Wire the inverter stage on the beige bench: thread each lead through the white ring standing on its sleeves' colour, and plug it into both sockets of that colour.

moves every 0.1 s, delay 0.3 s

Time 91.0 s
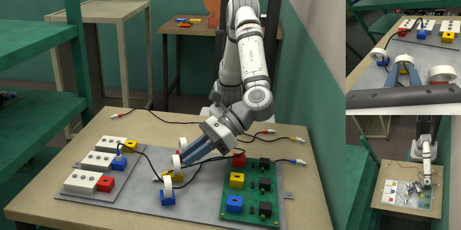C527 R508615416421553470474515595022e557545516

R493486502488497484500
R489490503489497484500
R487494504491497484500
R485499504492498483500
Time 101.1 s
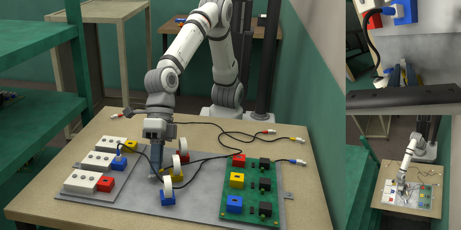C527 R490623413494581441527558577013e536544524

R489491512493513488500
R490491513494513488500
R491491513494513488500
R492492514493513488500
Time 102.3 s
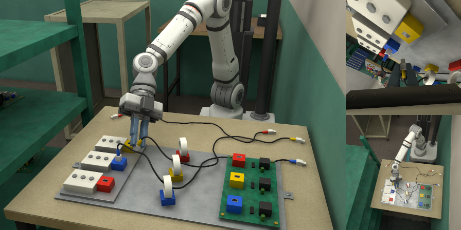C527 R478612429494563423586542528013e537538539

R493496516493513488500
R493497517493513488500
R494499517493513488500
R494503515494513488500
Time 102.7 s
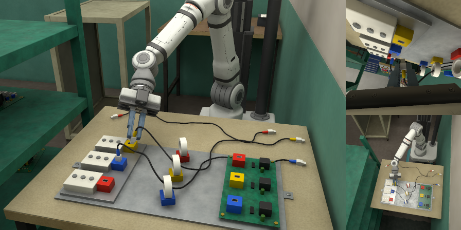C527 R475610435489557419596528507013e539537544

R495506513494512488500
R496508509495510490500
R497509505496508492500
R499506503498505495500
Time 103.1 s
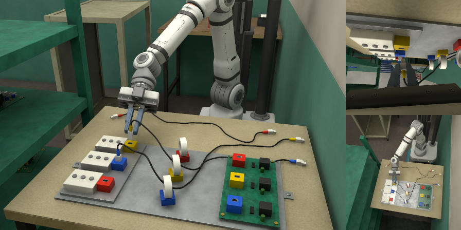C527 R472610442483552416599510487013e541536548

hold
hold
hold
R500501500499501500500
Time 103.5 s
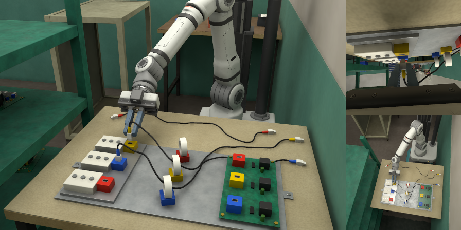C527 R471613444480550415597500477013e541535548

R500503500
R500504500500501501500
R500504500500501501500
R500505500
R500506500500501500500
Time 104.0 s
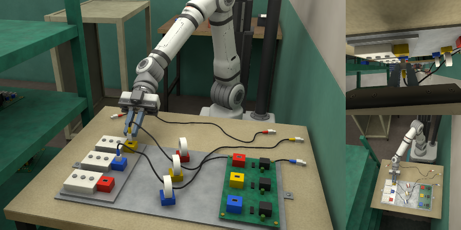C527 R471614444479549415597499476013e541535548

R500507500
R500508499501500500500
R500512499503500499500
R500515499504500498500
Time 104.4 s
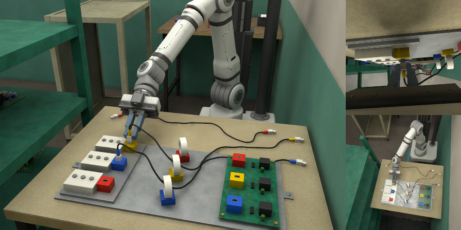C527 R471616444478549416597500474013e541536548

R500518498505500498500
R500520498
R500520498505500498500
R499519498505500498500
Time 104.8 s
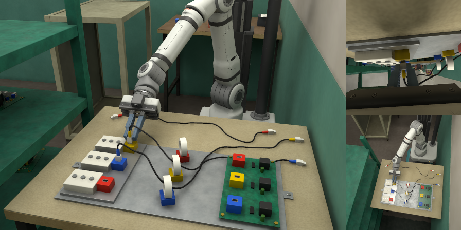C527 R471617444477549416597500474013e540536547

hold
hold
R500511499503500499500
R500507499502500500500
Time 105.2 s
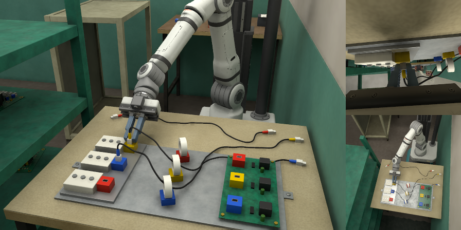C527 R471618444478550416597500474013e540536546

R500502500500500500500
R500498500499500500500
hold
hold
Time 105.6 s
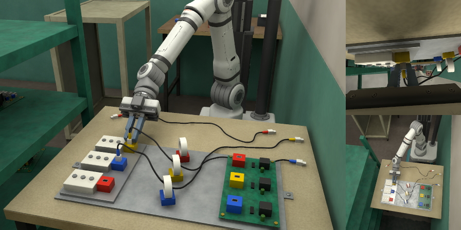C527 R471618444478550416597500475013e540536546

R500497500499500500510
hold
hold
hold
R500501500
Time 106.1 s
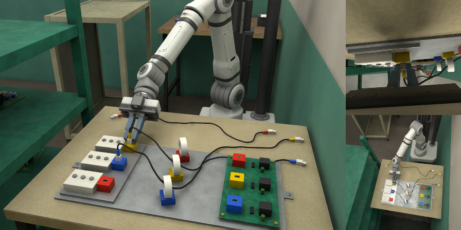C527 R471618444478549416597500474014e540536547

hold
hold
R501497505502499505500
R501493510505498510497
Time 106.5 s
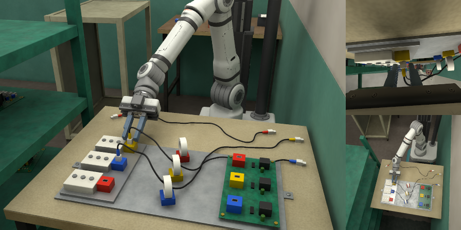C527 R471617444478549415597500474023e540536547

R502488513507496514500
R500487514508495516500
R499485515508495517500
R498484516509495517500
R497484516510495517500
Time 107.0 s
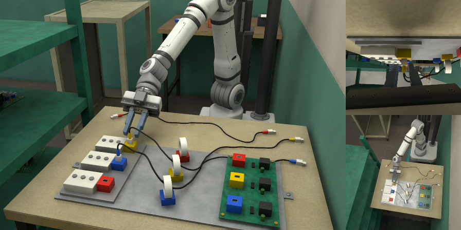C527 R472615448474551418597513478020e544535550

R496484515510495517500
R495484515510495517500
R495485516511494516500
R495486517511494516500
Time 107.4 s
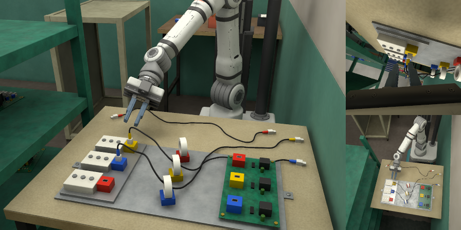C527 R471607455467554423590541490020e552533558

R495487518511494515500
R495488519512494515500
R494489519512493515500
R495492520513493515500
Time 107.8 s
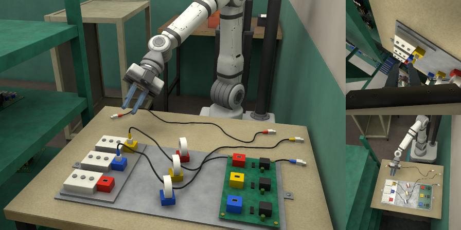C527 R469602461461557427580560503020e556533561

R495493521513493514500
R496495522513493513500
R496497522513493513500
R497499523514493513500
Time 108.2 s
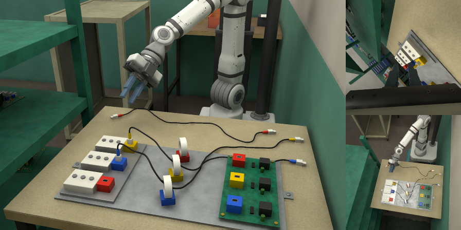C527 R467597470454560434562574525020e561533566

R497500523514492513500
R498502523514492512500
R498504523515492511500
R499505523515492511500
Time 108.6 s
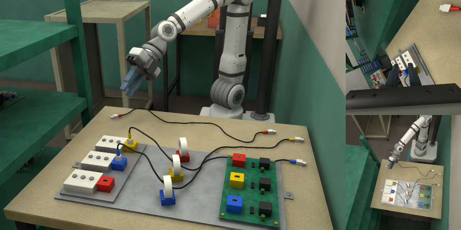C527 R465596478450562440546578542020e565533569

R499507523515491511500
R500509522515491510500
R501510522515491510500
R501511521515491509500
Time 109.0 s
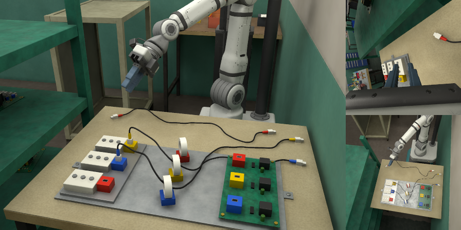C527 R465597487446566447527573563020e569533572

R502512520516491509500
R501513519516491508500
R502514519516491508500
R502515519516490507500
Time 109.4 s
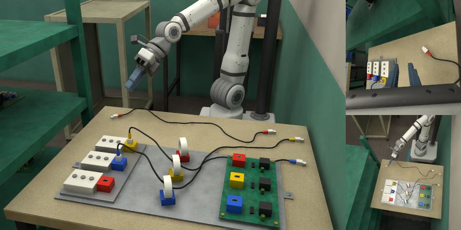C527 R465602497443569455505558581020e573534574

R503516518516490507500
R502517517516490506500
R502519516516489506500
R502520514516489505500
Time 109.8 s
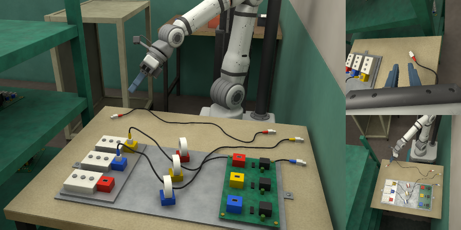C527 R466608505441571463487537592020e575534575

R502520512516490505500
R500518508514491504500
R499515505511493503500
R500509503506496501500
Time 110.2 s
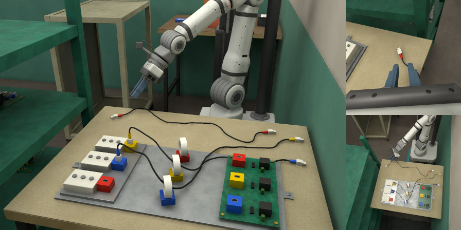C527 R467615511440574469472517595020e575534574

hold
hold
R499500500500500500500
hold
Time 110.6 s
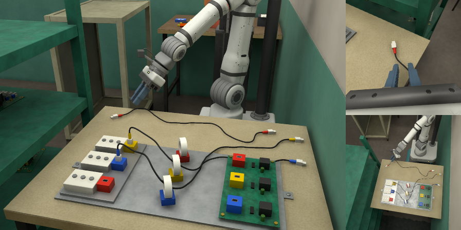C527 R467621513440576475462501593020e572534573

R499500499
R494504497
R489509495
R488513495
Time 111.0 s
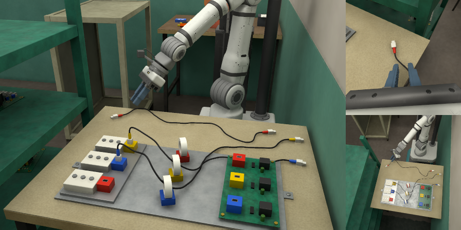C527 R467621513440576475462501593020e572534573

R492513496
R496512498
R499510499
R500506500
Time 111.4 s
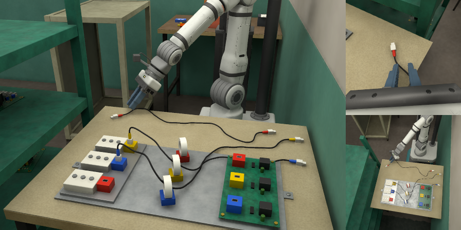C527 R463625512440576475462501593020e567533570

hold
hold
R500502500500500500480
hold
